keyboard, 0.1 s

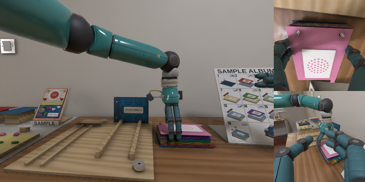R 323 0 335, -92 0 39, 39 0 92, 25, tips 0 -22 145, 12 21 147, -12 21 147. L 123 169 472, 5 100 1, 5 -2 100, 109, tips 0 63 146, 12 -62 147, -12 -63 147. Base. Head 36 4. Camera 213, 0 8 100, 100 0 0

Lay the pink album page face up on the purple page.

L> f1 w1 x15
